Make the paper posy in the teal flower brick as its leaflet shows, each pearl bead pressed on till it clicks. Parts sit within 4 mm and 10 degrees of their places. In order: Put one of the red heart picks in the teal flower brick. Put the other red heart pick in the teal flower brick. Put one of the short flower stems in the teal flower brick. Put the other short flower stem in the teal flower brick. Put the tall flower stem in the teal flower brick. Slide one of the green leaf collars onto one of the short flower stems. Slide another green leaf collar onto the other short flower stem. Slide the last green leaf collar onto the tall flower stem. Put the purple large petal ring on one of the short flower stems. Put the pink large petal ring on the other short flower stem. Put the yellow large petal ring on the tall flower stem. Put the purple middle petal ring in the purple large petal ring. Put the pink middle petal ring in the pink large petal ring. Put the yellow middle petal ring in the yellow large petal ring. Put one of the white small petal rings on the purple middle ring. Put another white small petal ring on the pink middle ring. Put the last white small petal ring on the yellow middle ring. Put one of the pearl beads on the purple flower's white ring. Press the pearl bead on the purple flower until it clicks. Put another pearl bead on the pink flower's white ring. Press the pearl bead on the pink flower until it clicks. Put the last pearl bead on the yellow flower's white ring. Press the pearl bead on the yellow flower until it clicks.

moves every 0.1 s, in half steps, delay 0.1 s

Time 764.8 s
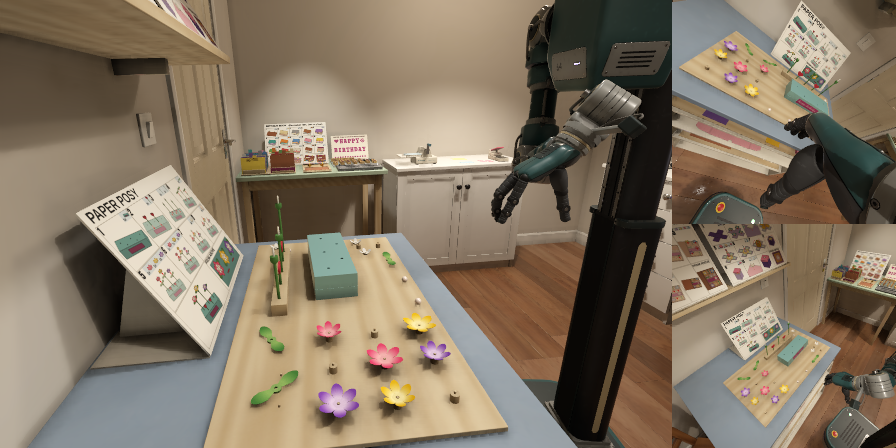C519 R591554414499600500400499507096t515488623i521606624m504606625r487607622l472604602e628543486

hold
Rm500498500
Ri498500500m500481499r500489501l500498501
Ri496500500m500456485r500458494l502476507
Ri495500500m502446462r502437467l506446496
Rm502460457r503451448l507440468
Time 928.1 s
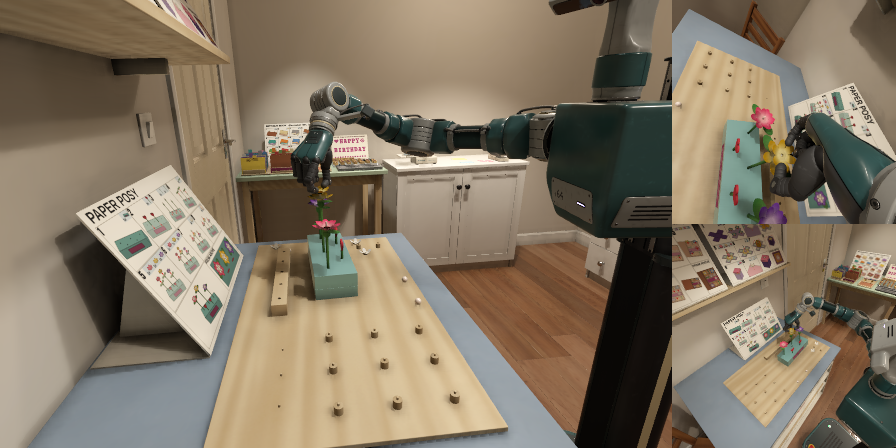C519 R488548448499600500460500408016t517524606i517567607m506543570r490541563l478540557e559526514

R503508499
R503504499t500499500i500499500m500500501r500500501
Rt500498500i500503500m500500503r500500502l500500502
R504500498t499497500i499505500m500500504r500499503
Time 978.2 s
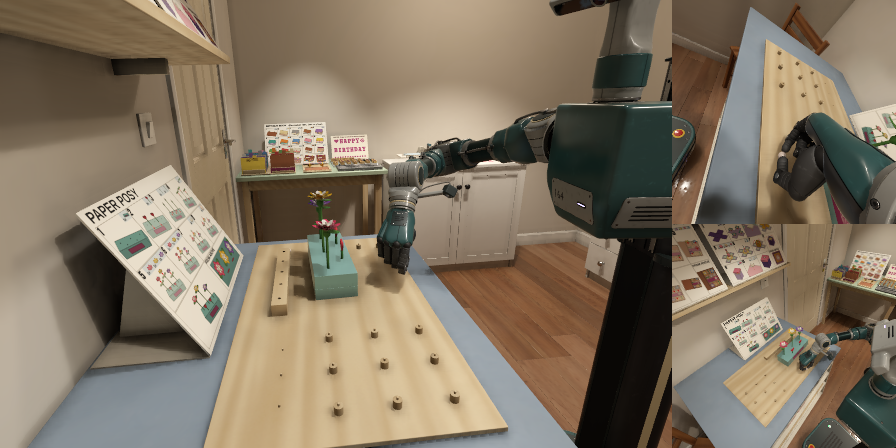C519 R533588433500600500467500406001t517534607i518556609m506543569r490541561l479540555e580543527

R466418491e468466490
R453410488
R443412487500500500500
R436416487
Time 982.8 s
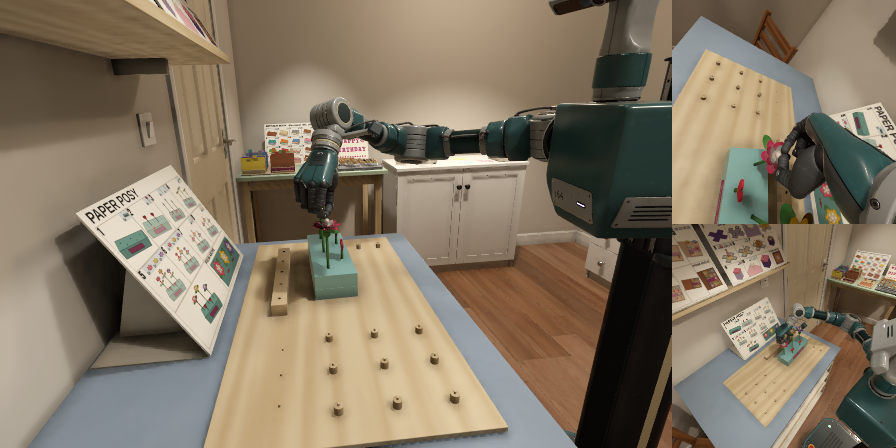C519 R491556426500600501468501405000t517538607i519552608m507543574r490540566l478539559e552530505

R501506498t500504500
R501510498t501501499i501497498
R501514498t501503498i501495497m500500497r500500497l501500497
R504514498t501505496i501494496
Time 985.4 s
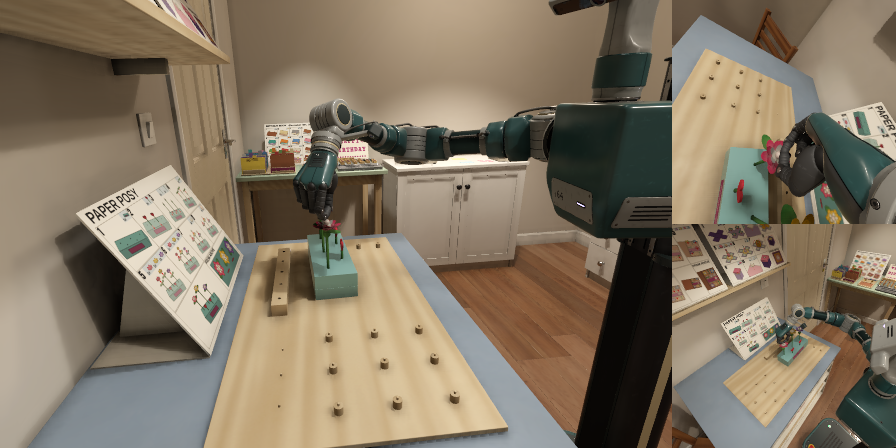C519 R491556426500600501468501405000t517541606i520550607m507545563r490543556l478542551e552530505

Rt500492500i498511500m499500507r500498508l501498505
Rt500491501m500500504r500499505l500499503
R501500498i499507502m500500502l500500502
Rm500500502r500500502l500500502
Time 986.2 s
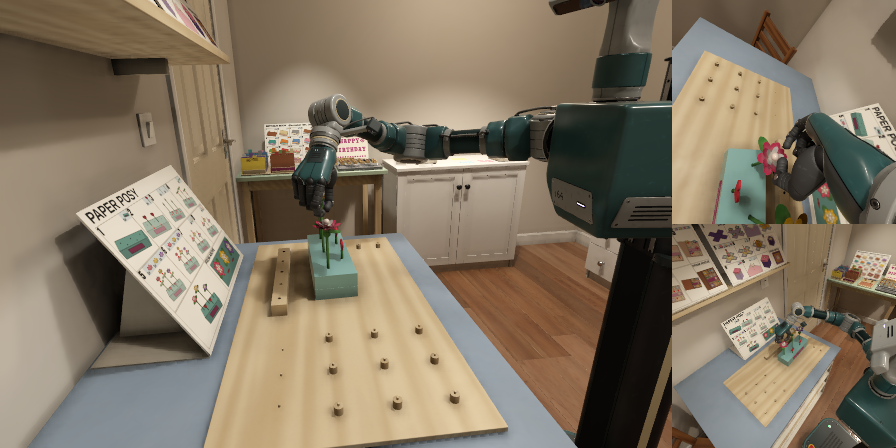C519 R490553426500600500467500405006t518532606i518562608m506544573r490540565l478539559e550528503

R429484506497520493500m500499501e475478464
R415496526497524493500e476486462
R411512547497524493500e479496464
R420526564497526493500e488500477
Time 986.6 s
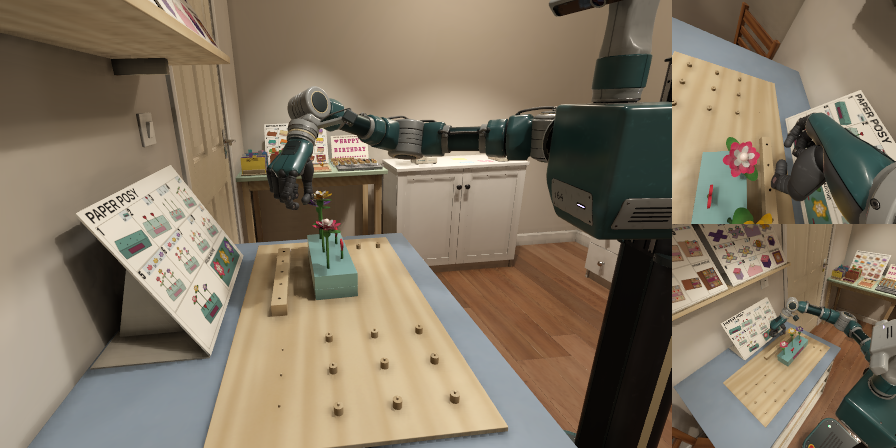C519 R476550428504600498456500410011t517529606i517566608m506544574r490540566l478539559e546525497

R434540575497526493500
R446548582496526495500
R456554585494526494500
R466560587494526494500
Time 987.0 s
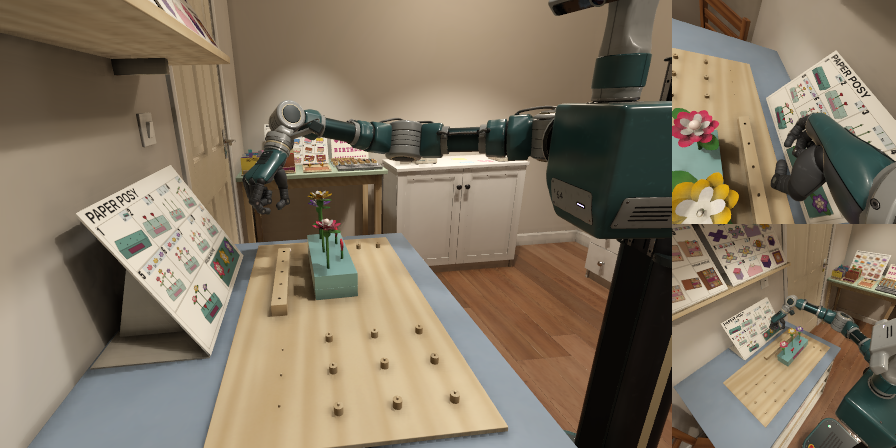C519 R460559445510599493439500421011t518528606i517566608m506544574r490540566l478539559e545528494

R476564586494526494500
R487568583496526495500
R498570581496526495500
R509572578493526496500
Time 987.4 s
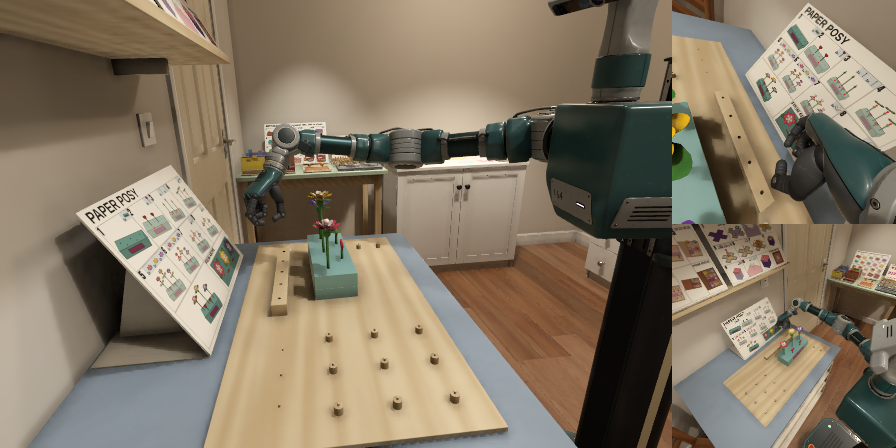C519 R455573463513598486425500434011t518528606i517566608m506544574r490540566l478539559e547534497

R519570572493526496500e530534539
R528562559493524496500e537530543
R529550541493522496500
R527538528495518497500
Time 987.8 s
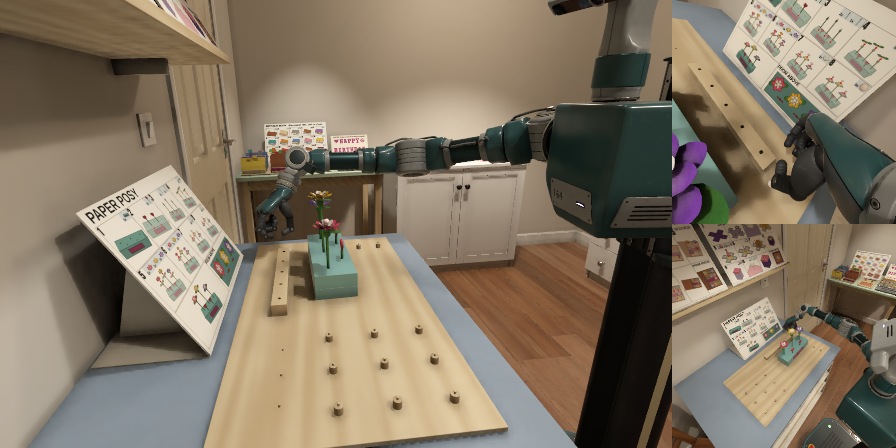C519 R459587477513597478414500449011t518528606i517566608m506544574r490540566l478539559e555541507

R520524517497514498500
R512512507
hold
hold
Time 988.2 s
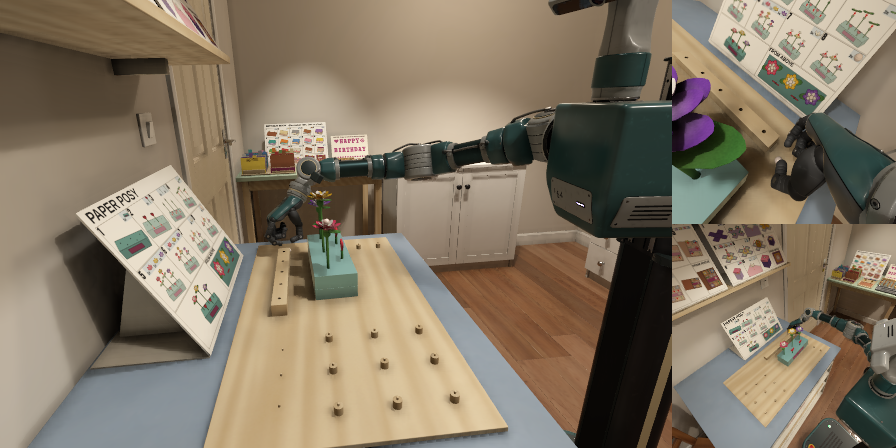C519 R462592481512596475410500456011t518528606i517566608m506544574r490540566l478539559e559543510

R502506497
R504514498502500501500
R504518498
R504514498
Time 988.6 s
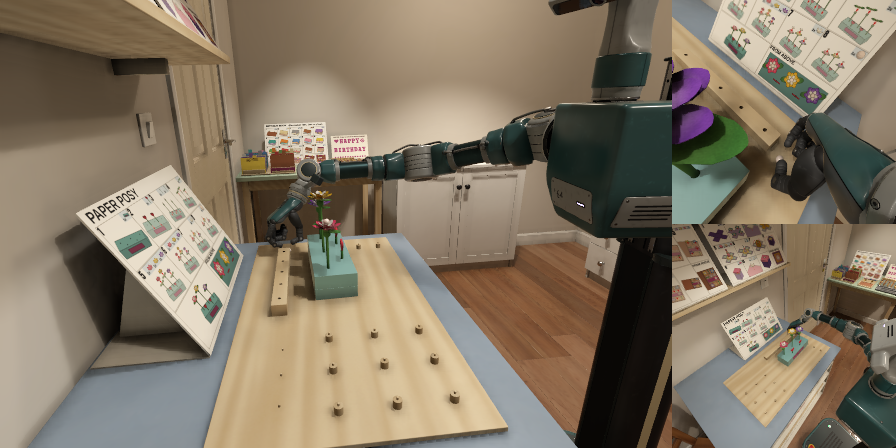C519 R462594481512596476410500456011t518528606i517566608m506544574r490540566l478539559e559544510

R502510497
R501506498
hold
hold
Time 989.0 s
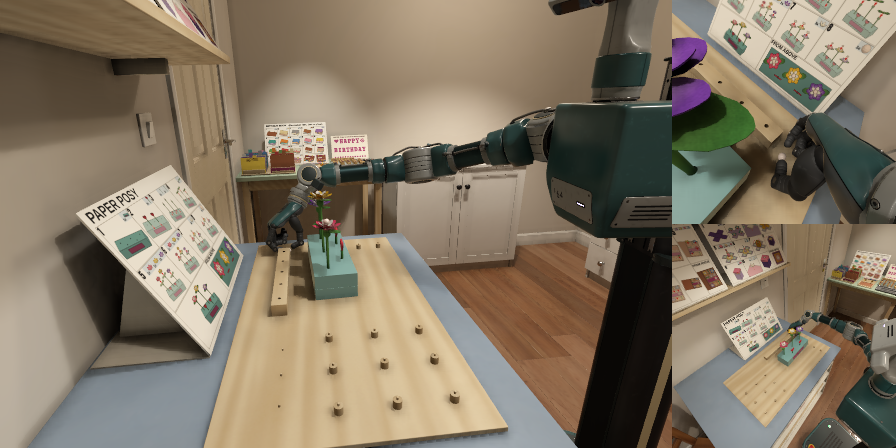C519 R462597481512596476410500456011t518528606i517566608m506544574r490540566l478539559e559545509

R504498498t500503500i500497500
Rt500505500i501495500
Ri501495500
Ri501495500
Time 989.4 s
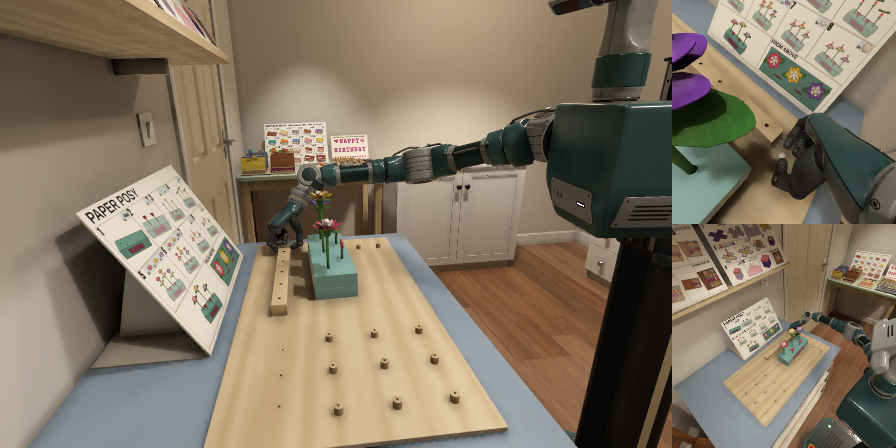C519 R462597481512596476410500456006t518532606i518562608m506543574r490540566l478539559e559545509

Ri500495500
Rt500501500i500495500
Rt500502500i500495500
Rt500503500i501495499
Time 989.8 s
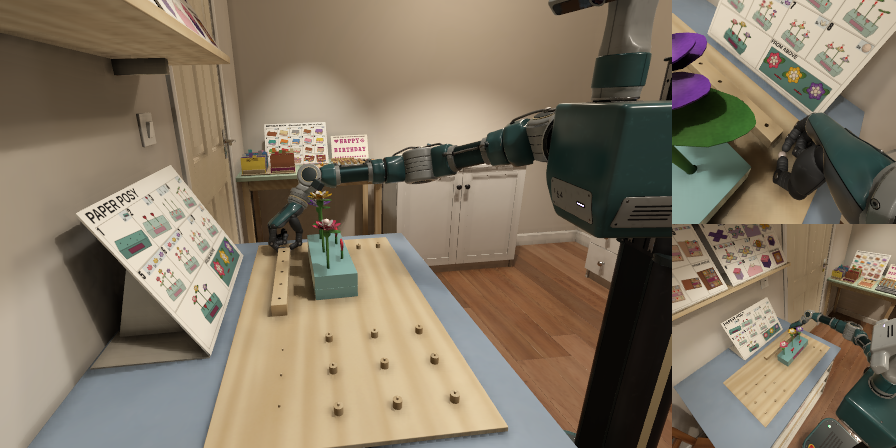C519 R462597481512596476410500456001t517534607i518556609m506543574r490540566l478539559e559545509

Rt500501499i500498498r500500499
Rm500500498r500500497l501500498
Rm500500497
Rt500503498i500497499m500500497r500500497l501500497
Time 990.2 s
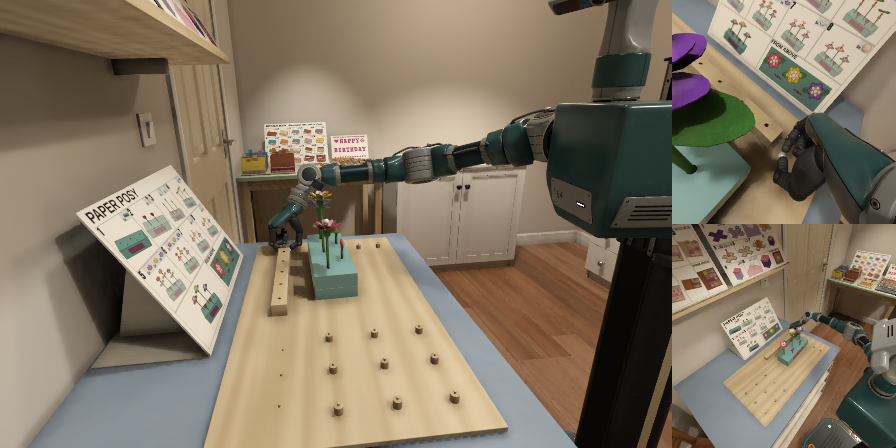C519 R462597481512596476410500456001t517534607i519556608m506543572r490540564l479539558e559545509

Rm500500497
hold
Rm500500498r500501498l500501499
R502496497
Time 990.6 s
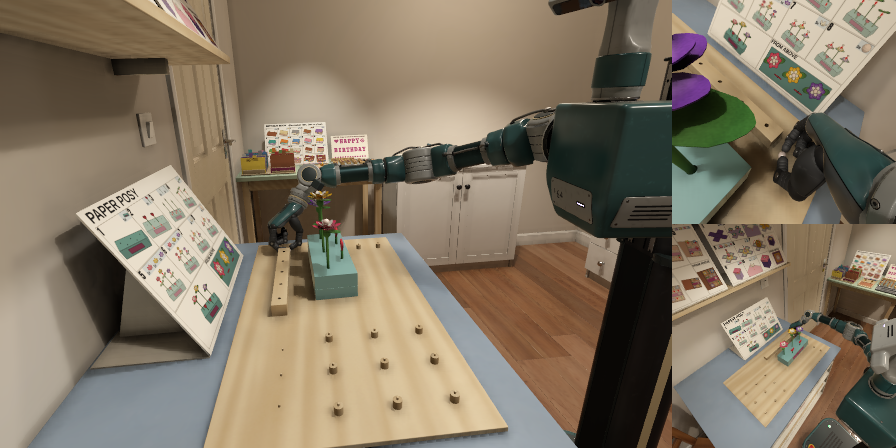C519 R462597481512596476410500456001t517534606i518556608m506544569r490541562l479540556e559545509

R502488497
R504476498
R503466499
R503460499
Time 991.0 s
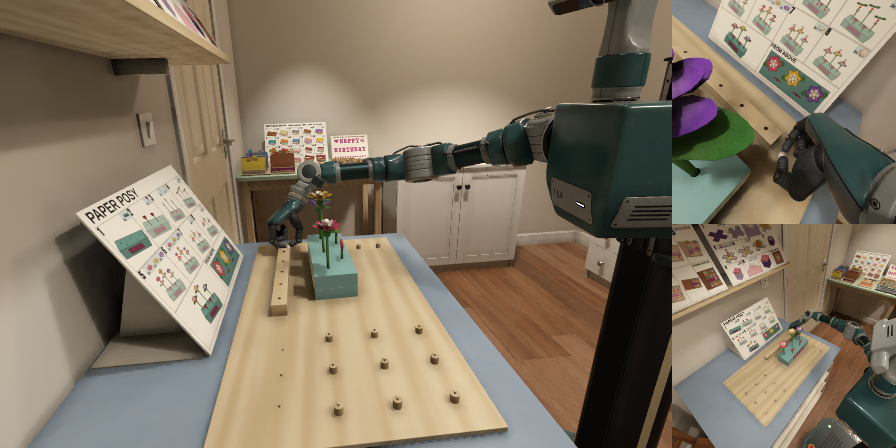C519 R462593481512596476410500456001t517534606i518557609m506544568r490541561l479540555e559544510

R503446495
R505426491
R509408489e499458513
R514398485
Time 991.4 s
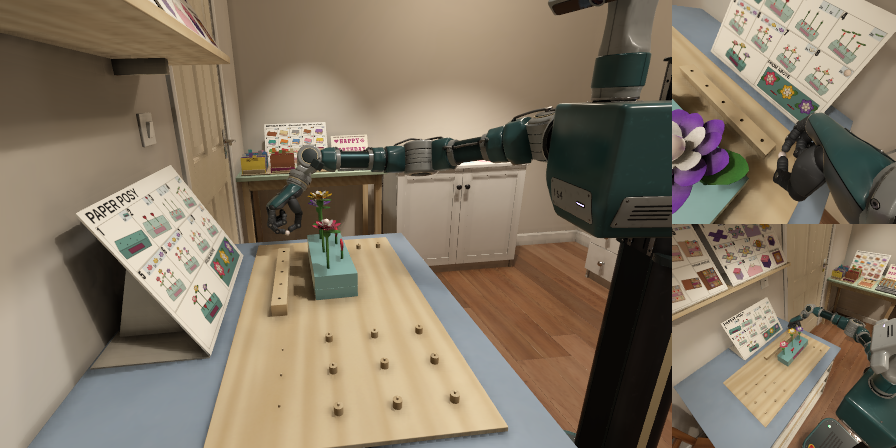C519 R463578480512596476410500456001t517534606i518557609m506544568r490541561l479540555e560537513

R518396478
R522396471
R529400464
R536406456
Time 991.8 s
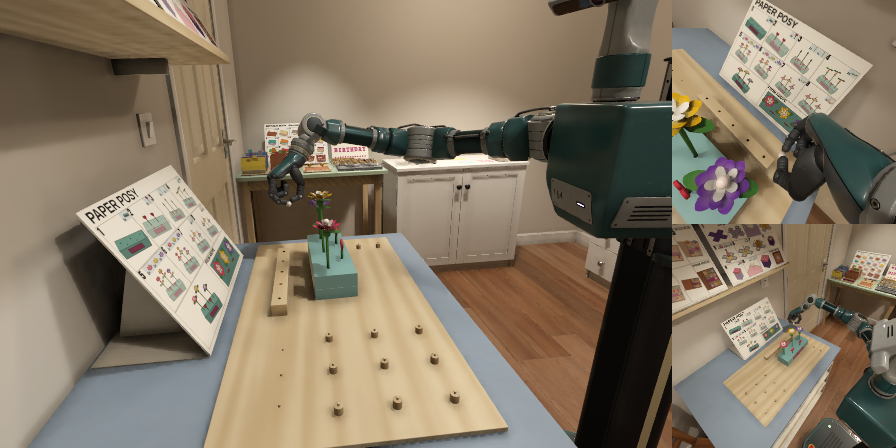C519 R466559475512596476410500456001t517534606i518557609m506544568r490541561l479540555e560531515

R544416447e505464510
R549426438
R556444431
R558462427
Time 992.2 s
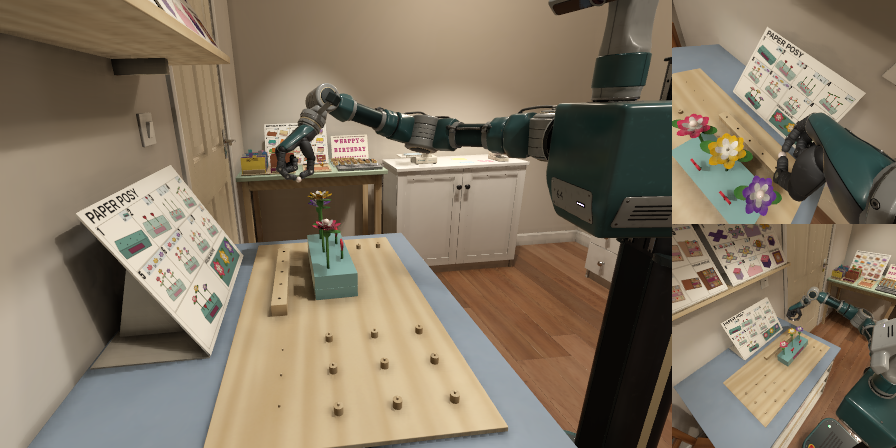C519 R477541462511596476410500456001t517534606i518557609m506544568r490541561l479540555e563523518

R554482430
R548496440
R536508456
R525514471
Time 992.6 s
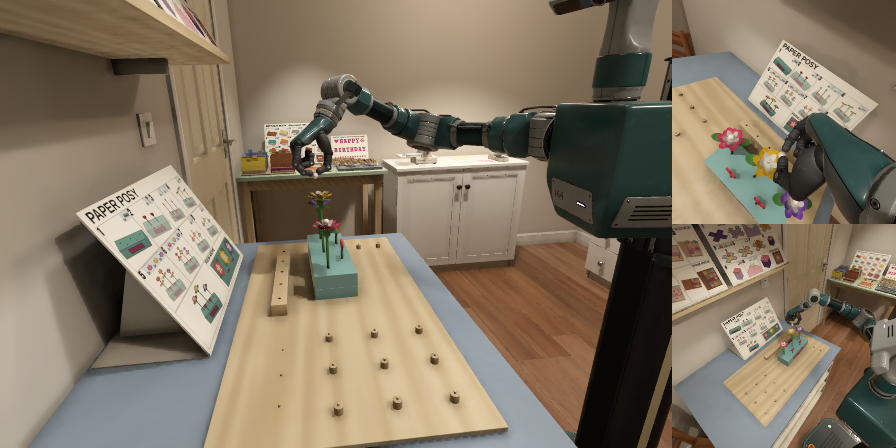C519 R487540450512596476410500456001t517534606i518557609m506544568r490541561l479540555e564523520

R513510482
R505502491498498499500
R502498497
hold
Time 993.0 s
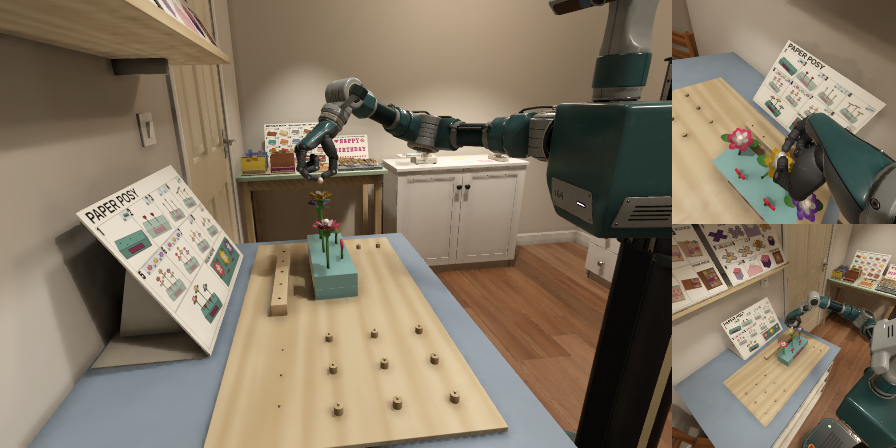C519 R488541448512596475410500456001t517534606i518557609m506544568r490541561l479540555e565524520

R503502499
R498512503
R495522509502500501500
R496522507
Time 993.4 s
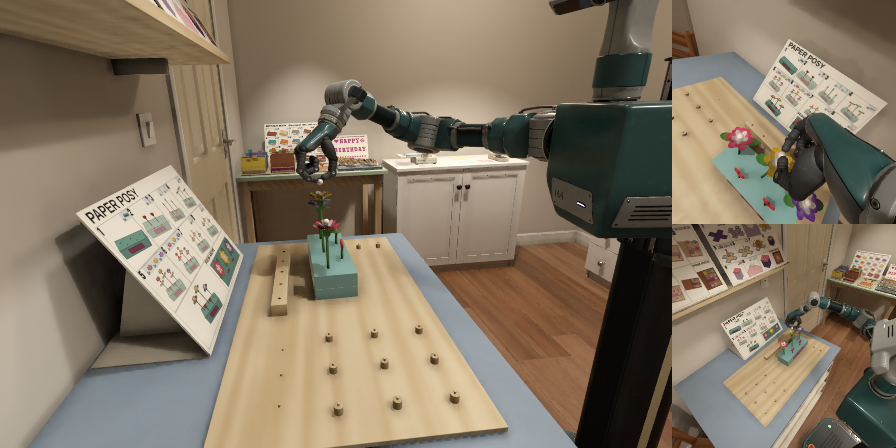C519 R487544449512596475410500455001t517534606i518557609m506544568r490541561l479540555e565525520

R500516500
R502510497e502500501
R502510497e502500501
R501508498e502502501
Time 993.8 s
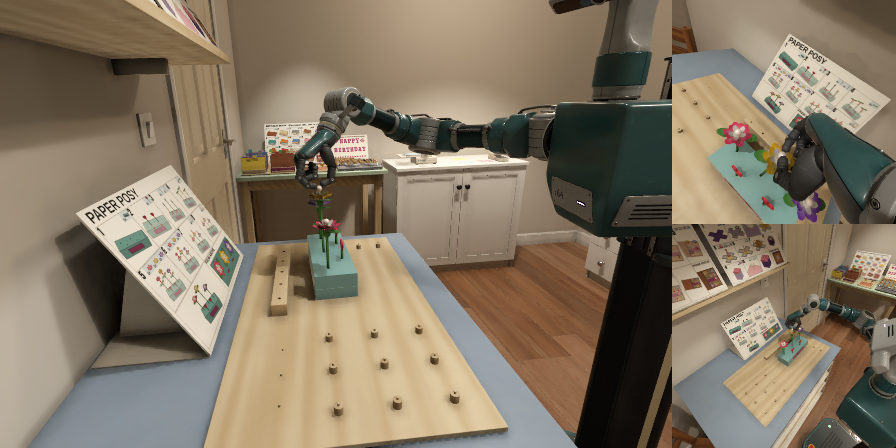C519 R487546449512596476410500456001t517534606i518557609m506544568r490541561l479540555e566525520

R503510499t501502499e500506500
Rt500501500i500499500e500504500
Rt500499500i500501500
R502498497t500498500i500502500
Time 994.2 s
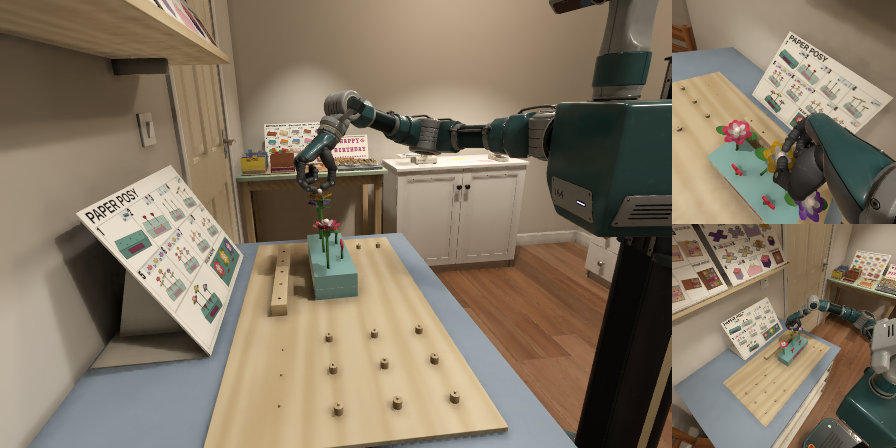C519 R487548450512596476410500455001t518534606i518556609m506544568r490541561l479540555e566526521

Rt500497500i500503500
Ri499505500m500500502r500500502l500500502
Rt499500500m500500504r500499503l500499503
Rt500501500i500502499m500500502r500498503
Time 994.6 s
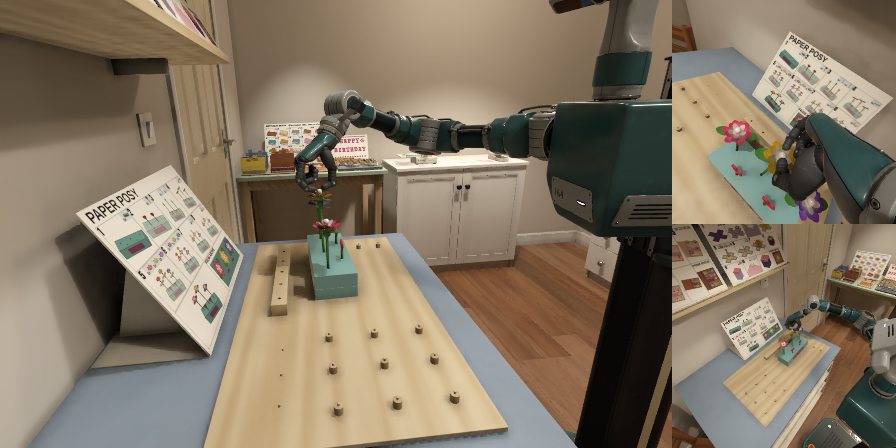C519 R487548450512596476410500456006t517531606i518562609m506543570r490541562l479540557e566526521

Rm500500502r500500502l500499502
Rm500500502r500500502
Rl500500501
Rm500500502r500500502
hold
R501498498
R502490501
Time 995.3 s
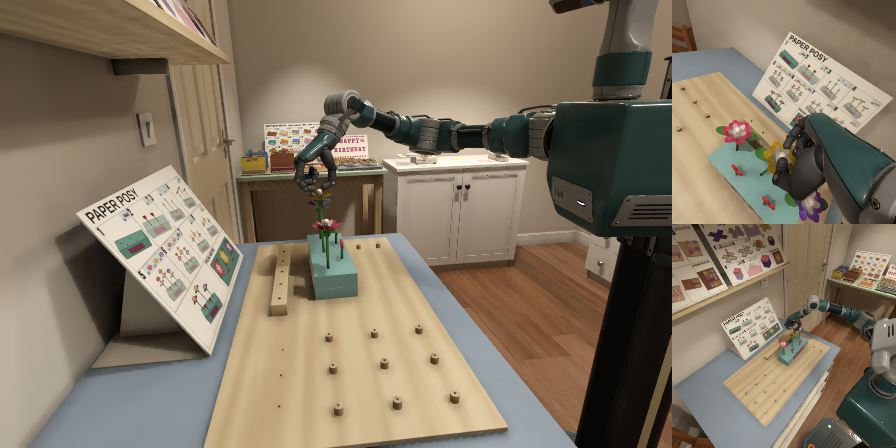C519 R487548450512596476410500456005t518532606i518562608m507543574r490540566l478539559e566526521

R502484504502500501500
R503486502510500503500
R504494498518500509500
R504498493522500511500
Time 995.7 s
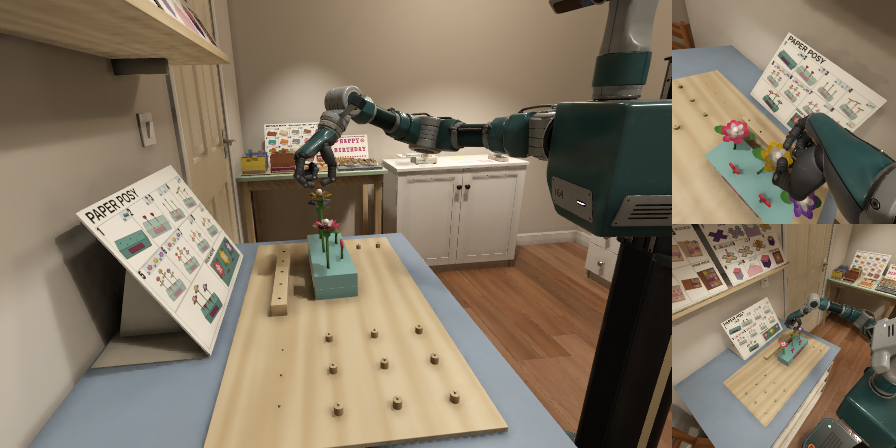C519 R487546451509598482410500456005t518532606i518562608m507543574r490540566l478539559e565524520

R502498492523500512500
R504498493523500512500
R504498493522500511500
R503498495513500506500
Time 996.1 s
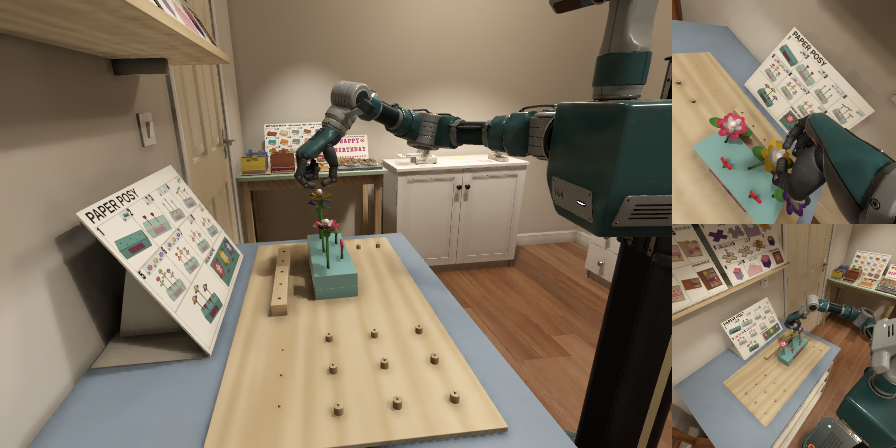C519 R487546450501600498410500456005t518532606i518562608m507543574r490540566l478539559e564522519

hold
hold
Rt500503500i500497500
Rt500505500i500495500
Ri500495500
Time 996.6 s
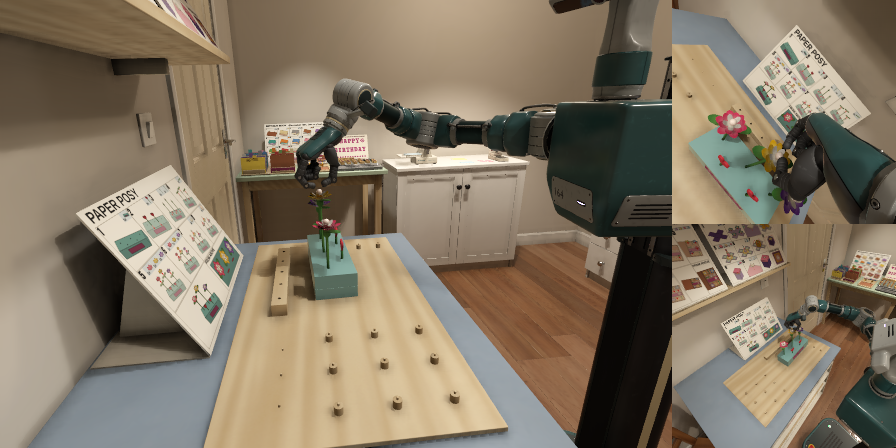C519 R487546450500600500410500456003t518534606i518560608m507543574r490540566l478539559e563521519

Ri501495500
Ri501495500
Rt500501500i501495500
Rt500502500i500496500
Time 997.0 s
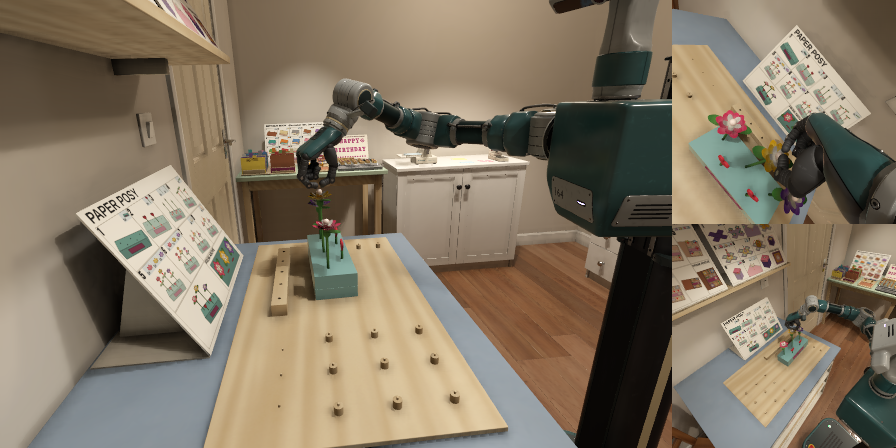C519 R487546450500600500410500456000t518537606i519554608m507543574r490540566l478539559e563521519

Rt500504500
R503500499t500504500
R503506499t500505499
R502510497t501502498i501497498m500500499r500500498l501500499
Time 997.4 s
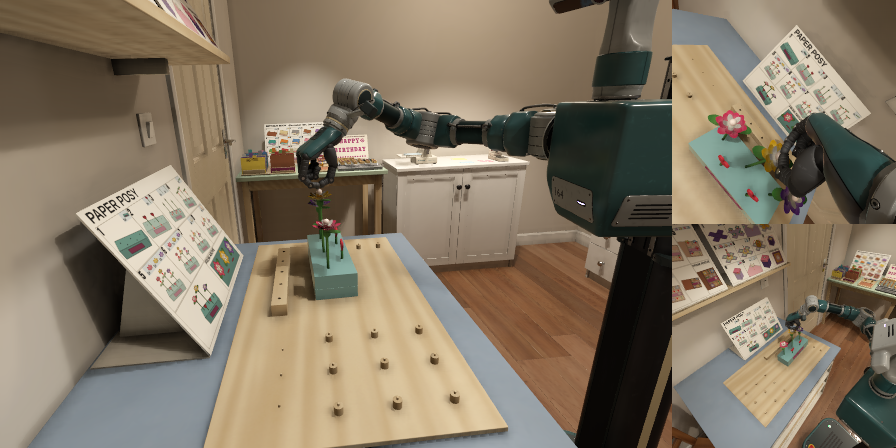C519 R487546450500600500410500456000t517540607i519552609m507543574r490540566l478539559e564522519

R503508495m500500497r500500497l501500498
R507506492t501505496i501494496
R507504492t502513492i503487492m500500497r500500497l500500498
R507504492t503520486i504481486m500500497r500500497l500500498
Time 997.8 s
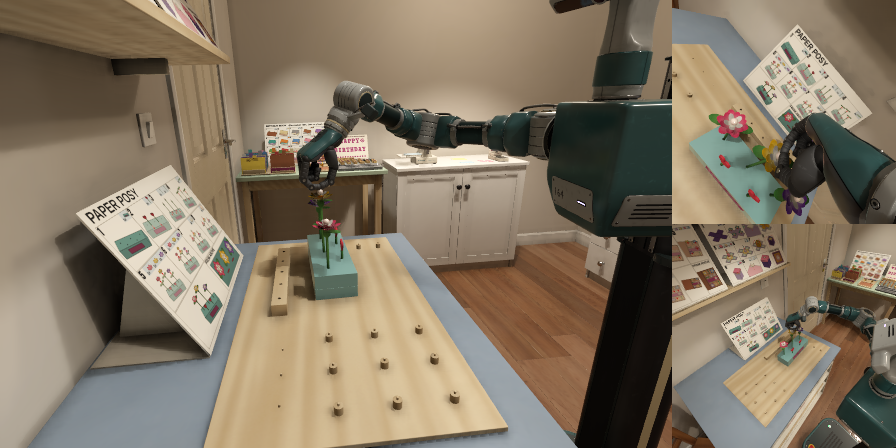C519 R488547450500600500410500456000t518540606i519551607m507543571r491540564l479539557e563522519

R504508493t503521486m500500497l500500498
R503512495i504482486m500500497r500500497l501501498e504498505
R504518498m500500497l501501498e506498506
R503522499m500500497r499500497l500501498e503506502
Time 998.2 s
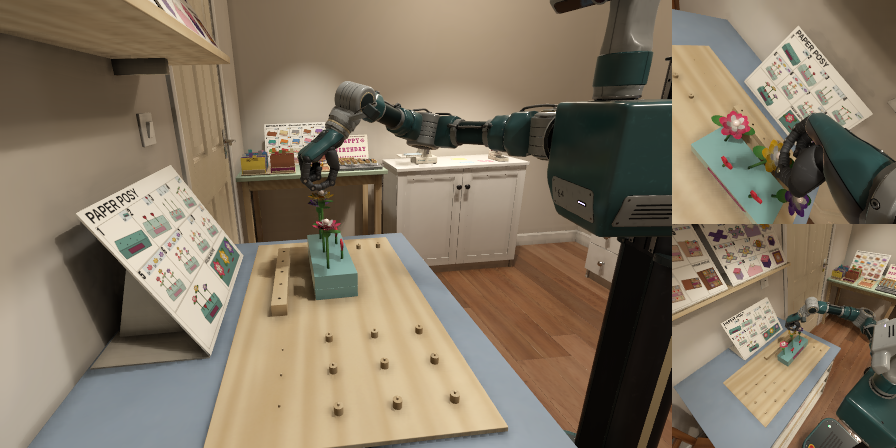C519 R488547449500600499410499456000t518540606i520550607m507543567r491540560l479540555e564521519

R503528499m500500497r499501497l500500498
R503530499m500501498l500500498
Rm500501498l500501498
Rr500501499
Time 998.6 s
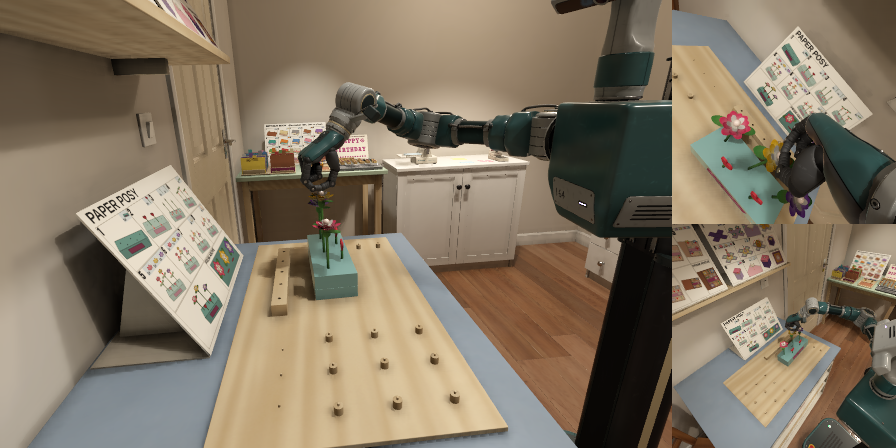C519 R488547449499600499410499456000t518540605i520550606m507544564r490541557l479540552e564522519

R503520499m500501499r500502499
R503512499
R501506498
R501500498
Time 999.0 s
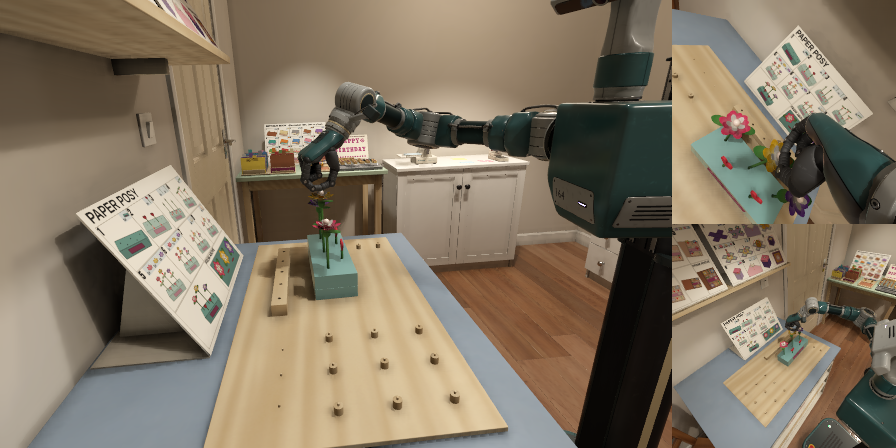C519 R488547449500600499410500456000t518541605i520550607m507545563r490543556l478541551e563521519

hold
R504500498502500501500
hold
hold
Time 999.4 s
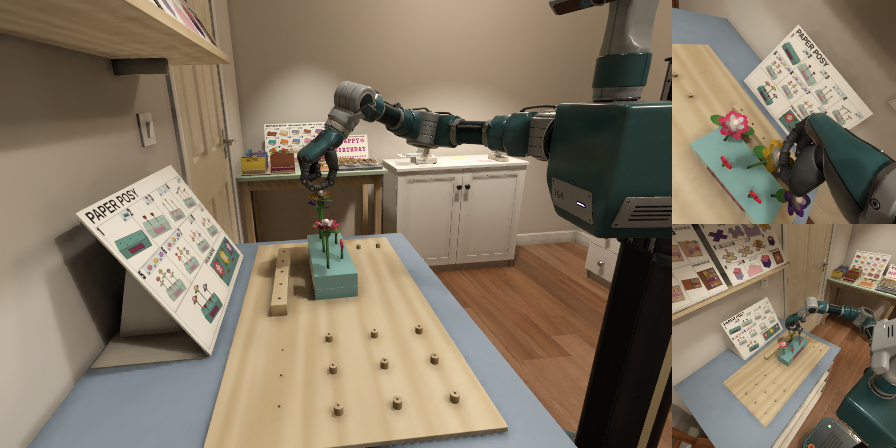C519 R488547449500600500410500456000t518541606i520550607m507545563r490543556l478541551e563521519

R505502496
hold
R504500498
R504498498
R504496498
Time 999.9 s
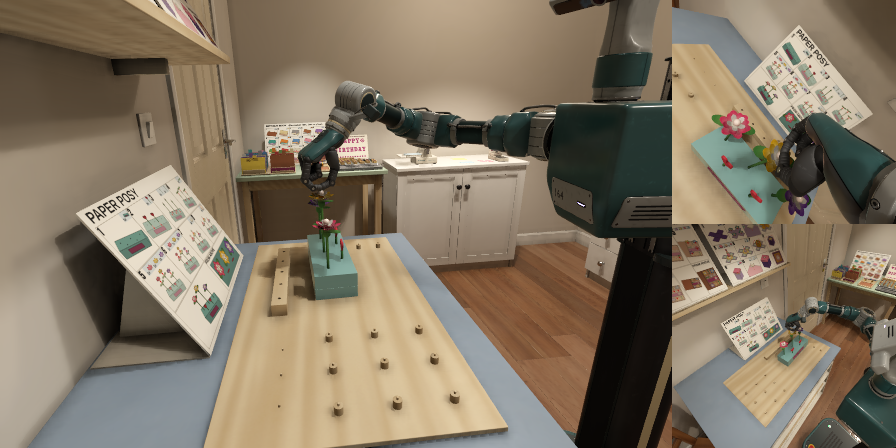C519 R488547449500600500410500456000t518541606i520550607m507545563r490543556l478541551e563521519

R502492497
R501488498t502514490i502488490m500499503r500500502l500500501
R501486498t501502496i500501497m500498507r500499504l501498505
Rt500492501i498510500m500499507r500499506
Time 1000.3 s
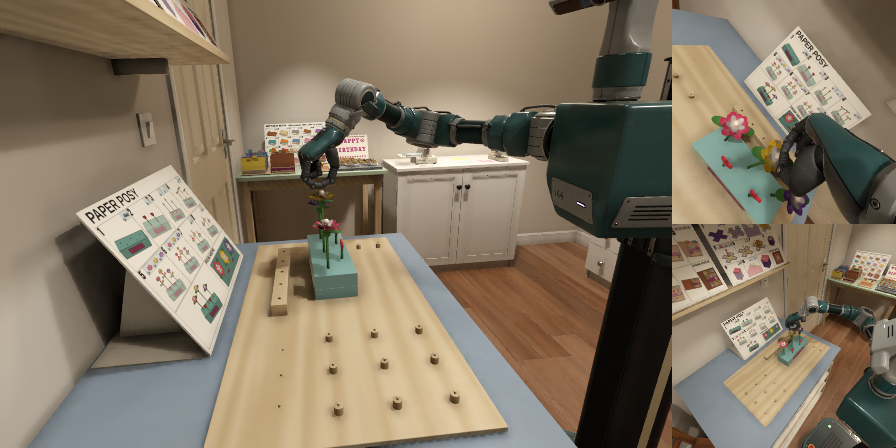C519 R488545449500600500410500456000t518541605i520551606m507544566r490542558l478541553e563520519

R502494497t500491502i499511501m499500506r500499504l501498506
Rt500492502i499508502m499500502
Rm500500502r500500502l500500503
Rm500500502r500500502
